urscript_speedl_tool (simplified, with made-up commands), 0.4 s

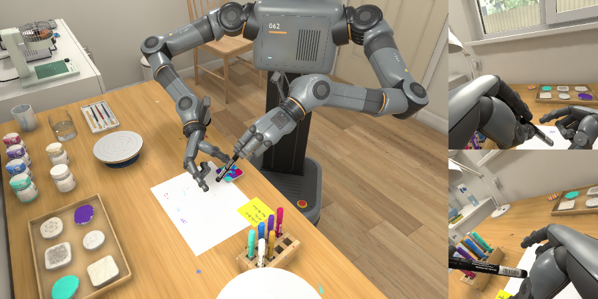R -40 600 623, 71 48 -53, -64 12 -76, 64, tips 17 -8 123, 29 101 125, 6 44 75, -13 40 67. L 26 507 614, -59 80 4, 44 29 85, 5, tips 17 -32 123, 24 -54 125, 6 -53 124, -14 -43 57. Camera 708, -2 64 77, 100 3 0

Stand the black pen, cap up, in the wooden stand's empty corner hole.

right: speedl(in_tool([-0.029, -0.043, -0.055, 0.19, -0.34, -0.40]), a=5)
right: rq_move(132)
right: set_thumb([0.000, 0.021, 0.002])
right: set_index([-0.001, -0.023, 0.002])
right: set_middle([0.000, 0.000, 0.000])
right: set_ring([0.000, 0.000, 0.000])
left: speedl(in_tool([-0.013, -0.048, -0.109, -0.07, -0.15, -0.06]), a=5)
left: rq_move(255)
left: set_thumb([-0.001, -0.003, -0.002])
left: set_index([0.000, 0.003, -0.002])
left: set_middle([0.000, 0.000, 0.000])
left: set_ring([0.000, 0.000, 0.000])
